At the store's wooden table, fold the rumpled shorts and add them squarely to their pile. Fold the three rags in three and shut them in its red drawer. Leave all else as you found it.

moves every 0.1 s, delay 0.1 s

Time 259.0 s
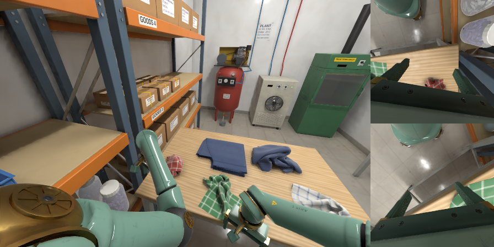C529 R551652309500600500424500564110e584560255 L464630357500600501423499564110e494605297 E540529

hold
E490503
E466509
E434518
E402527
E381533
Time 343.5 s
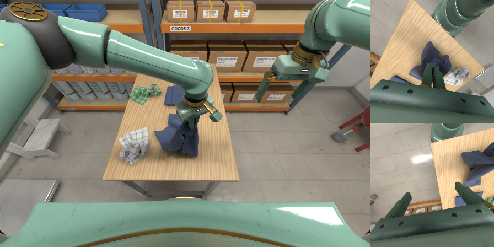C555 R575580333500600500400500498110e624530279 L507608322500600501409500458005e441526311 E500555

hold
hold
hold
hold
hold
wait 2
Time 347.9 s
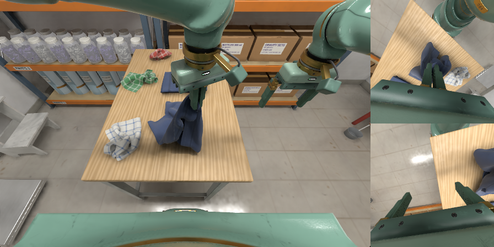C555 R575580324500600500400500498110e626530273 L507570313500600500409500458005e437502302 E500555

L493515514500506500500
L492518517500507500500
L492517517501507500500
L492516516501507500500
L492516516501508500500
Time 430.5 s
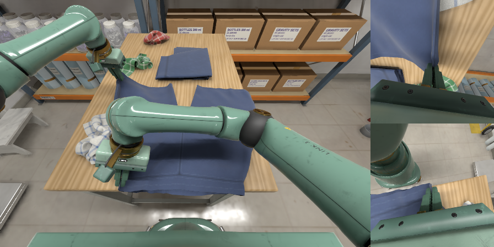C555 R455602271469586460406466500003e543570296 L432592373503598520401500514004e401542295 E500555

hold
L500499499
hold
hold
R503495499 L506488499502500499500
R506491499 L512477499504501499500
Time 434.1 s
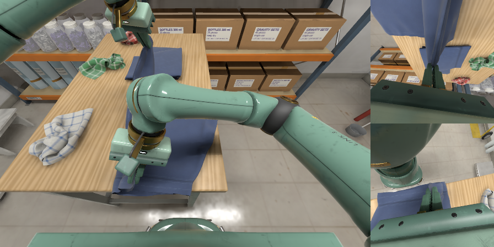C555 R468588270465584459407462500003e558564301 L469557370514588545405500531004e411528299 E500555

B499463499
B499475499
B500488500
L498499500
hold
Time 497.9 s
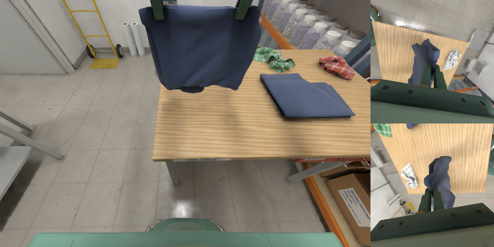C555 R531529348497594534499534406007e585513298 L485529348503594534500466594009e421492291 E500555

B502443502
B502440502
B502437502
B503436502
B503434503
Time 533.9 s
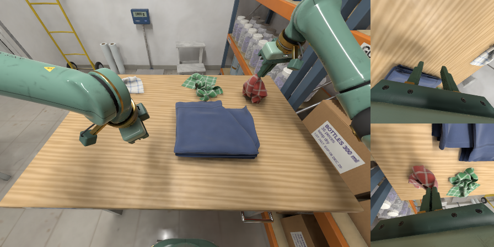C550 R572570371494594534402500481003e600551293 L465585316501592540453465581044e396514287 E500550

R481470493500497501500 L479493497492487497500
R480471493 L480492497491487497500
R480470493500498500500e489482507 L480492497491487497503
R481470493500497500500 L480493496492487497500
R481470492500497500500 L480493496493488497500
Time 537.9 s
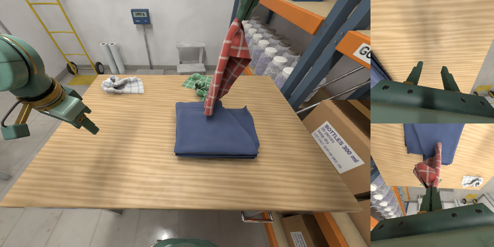C550 R534522351489594532406500466003e586513297 L429579312500598517406494534047e371519260 E500550

hold
hold
hold
hold
hold
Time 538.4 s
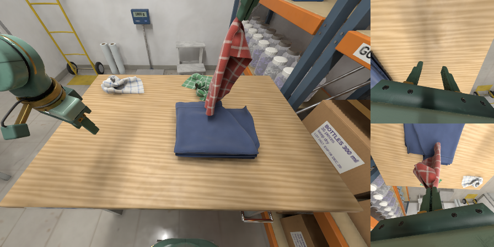C550 R534522351489594532406500466003e586513297 L429579312500598517406494534047e371519260 E500550

hold
hold
hold
hold
hold
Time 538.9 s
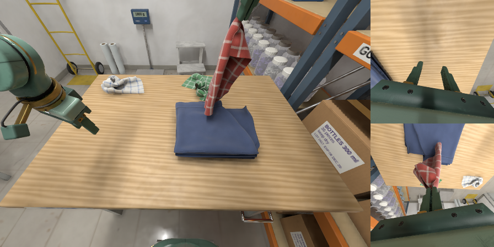C550 R534522351489594532406500466003e586513297 L429579312500598517406494534047e371519260 E500550

hold
hold
hold
R499480494502500501500
R498464488503499501500
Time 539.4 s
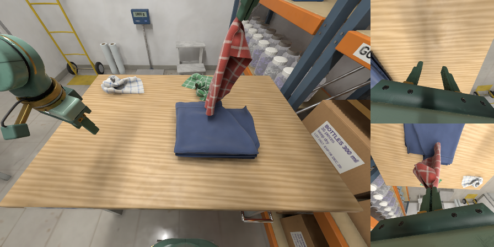C550 R534521351489594532406500466003e586511296 L429579312500598517406494534047e371519259 E500550

R497472483504493499500e504480490
R496490482504486497500e511493492
R497499483503483496500 L500500500
R497500482503483496500
R496500481504483496500
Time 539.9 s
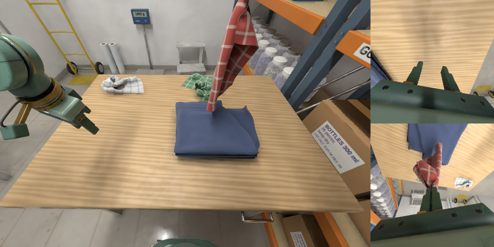C550 R532512342485592536415507448003e589506292 L429579312500598517406494534047e371519259 E500550

R497499481503483495500e510498494
R497499482503483495500
R496499482503483496500
R496499482503483496500
R497500483503484496500e508498495
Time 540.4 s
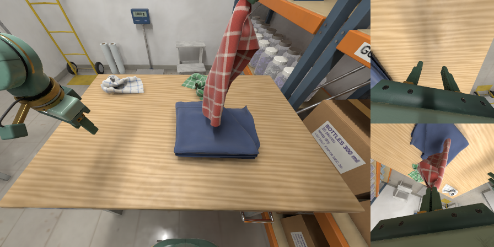C550 R530511333481591537435517426003e593506291 L429579312500598517406494534047e371519259 E500550

R498500489502490497500
hold
R500500500499500500500
hold
hold
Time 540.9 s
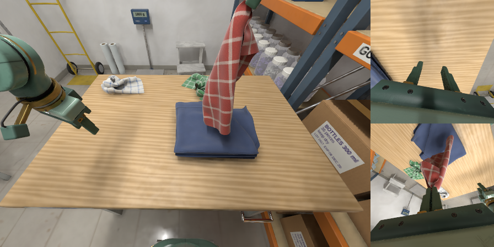C550 R530512329479591536448521418003e595506290 L429580312500598517406494534047e371519259 E500550

hold
hold
hold
B500505500
B501515500
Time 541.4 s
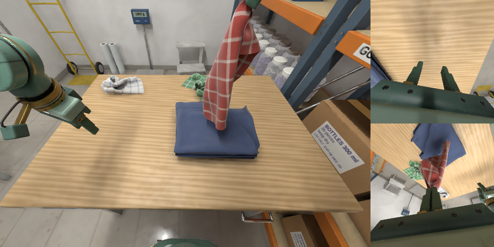C550 R529512329479591536447521418003e594506290 L429579312500598517406494534047e370519259 E500550

B501524499
B501533499
B501541500
B501548499
B501553499
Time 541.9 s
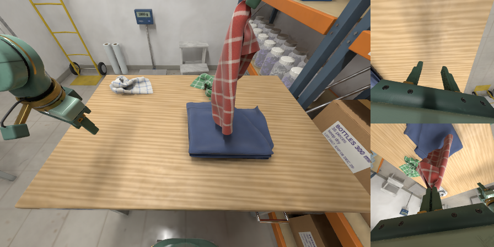C550 R529512329479591536447521418003e595506290 L429579312500598517406494534047e370519259 E500550

B502555499
B502557499
B502557499
B501553500
B501549500
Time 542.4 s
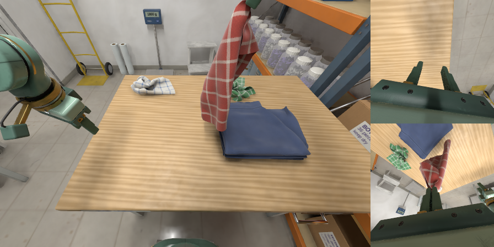C550 R530512329479591536447521418003e593506290 L429580312500598517406494534047e368519259 E500550

B501543499
B501536499
B501527500
B501517500
hold
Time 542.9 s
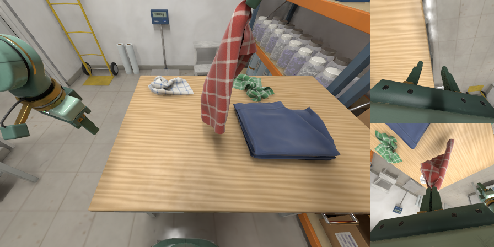C550 R530512329479591536447521418003e596506290 L429580312500598517406494534047e371520259 E500550

hold
hold
hold
hold
hold
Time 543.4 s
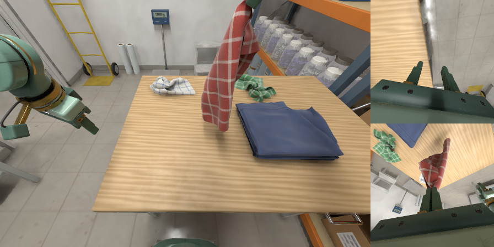C550 R530512329479591537447521418003e595506290 L429580312500598517406494534047e371519259 E500550

hold
hold
hold
hold
hold
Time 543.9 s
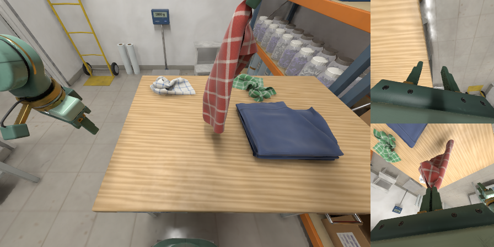C550 R529512329479591536447521418003e595506290 L429579312500598517406494534047e371519259 E500550

hold
hold
hold
hold
hold
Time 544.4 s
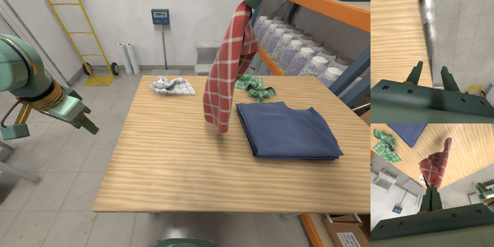C550 R529512329479591536447521418003e595506290 L429579312500598517406494534047e371519259 E500550

hold
hold
hold
hold
hold
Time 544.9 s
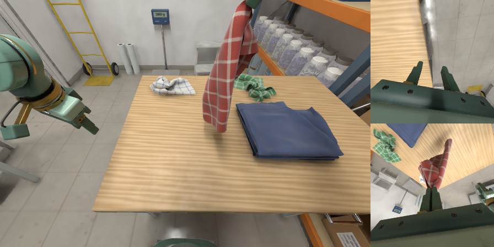C550 R529512329479591536447521418003e595506290 L429579312500598517406494534047e371519259 E500550

hold
hold
hold
hold
hold
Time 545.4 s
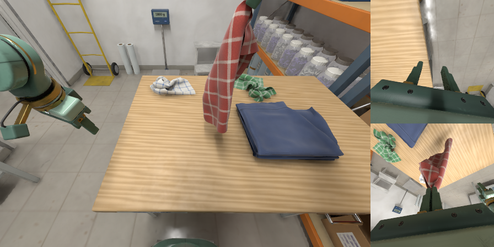C550 R529512329479591536447521418003e595506290 L429579312500598517406494534047e371519259 E500550

hold
R504514489499499500500
R507528479499498499500
R510533476498498499500
R509533476497498499500
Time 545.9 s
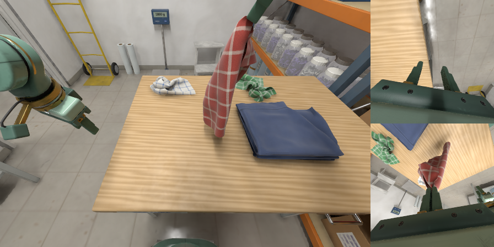C550 R531518325479591536449521417003e600509289 L429580312500598517406494534047e371520259 E500550

R508533476
R505533477498499499500e513520497
R491533484497499498500
R475534492496499498500
R467534496496499499500
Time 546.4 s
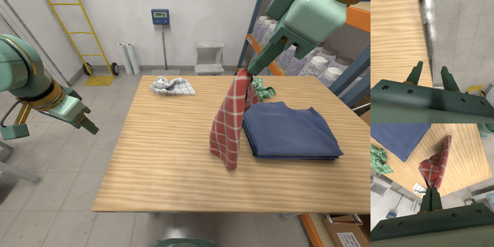C550 R531539313481593531451519415003e604520290 L429579312500598517406494534047e370519259 E500550

R467533496497499500500
R468533495497500500500
R467533495497500499500e470519518
R466533496497500499500e468521517
R467533496498500500500e469520513
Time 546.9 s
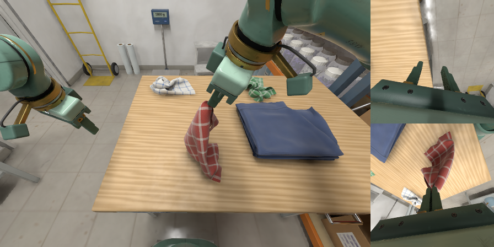C550 R514556311482595526452514413003e592527298 L429579312500598517406494534047e371519259 E500550

R469531496498500500500e470520511
R470529496498500499500e470520509
R470529497498500499500e470521507
R470529497497500499500
R470529496497499499500
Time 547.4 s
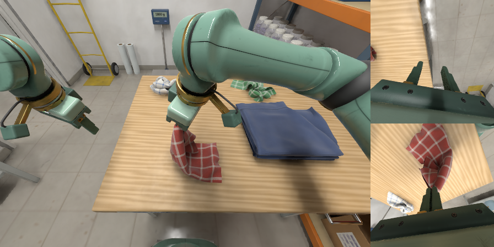C550 R497573309485596521452512413003e575538304 L429580312500598517406494534047e371519259 E500550

R470529497498499500500
R471529497498500500500
R470529497498500499500e470524497
R467532497
R465536496
